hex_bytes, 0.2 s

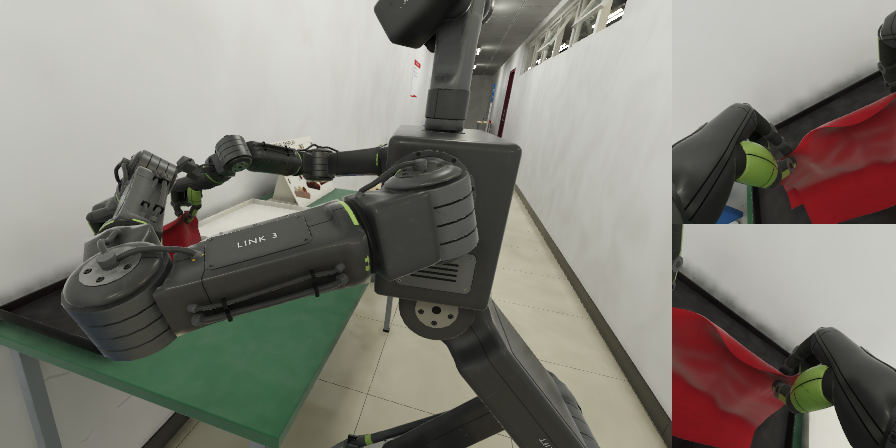R -352 295 825, -18 98 11, -92 -21 33, 0, tips 16 40 122, 17 55 124, 7 45 63, -10 43 56, -22 42 51. L -403 296 669, -11 96 27, 92 20 -33, 0, tips 16 -39 123, 16 -54 125, 7 -44 67, -10 -42 59, -22 -41 53. Base. Camera 1235, 2 33 94, 100 -6 0

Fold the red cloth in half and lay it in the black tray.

80E8DF94775180380BFFF8008008008008008008008008008008008008008008007B07199328AE7F182FFFF8037E67F280081C7F28008007F2800800800800800800800800800
